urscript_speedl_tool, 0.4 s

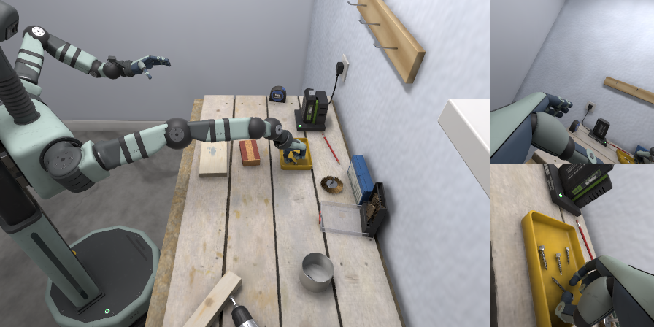R 175 801 812, 9 99 -14, 88 -1 47, 6, tips 15 25 90, 15 51 91, 6 37 58, -9 34 52. L -342 624 1150, 80 8 -59, -59 28 -76, 81, tips 13 10 103, 18 -89 104, 3 -89 105, -11 -90 102. Camera 814, 0 71 71, 100 0 0

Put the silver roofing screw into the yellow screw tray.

speedl(in_tool([-0.009, 0.001, -0.047, 0.00, 0.00, 0.00]), a=5) # right
rq_move(235) # right
set_thumb([-0.003, 0.004, 0.002]) # right
set_index([0.000, 0.000, 0.000]) # right
set_middle([0.000, 0.000, 0.006]) # right
set_ring([0.000, 0.000, 0.003]) # right
speedl(in_tool([0.000, 0.000, 0.000, 0.00, 0.00, 0.00]), a=5) # left
rq_move(0) # left
set_thumb([0.000, 0.000, 0.000]) # left
set_index([0.000, 0.000, 0.000]) # left
set_middle([0.000, 0.000, 0.000]) # left
set_ring([0.000, 0.000, 0.000]) # left
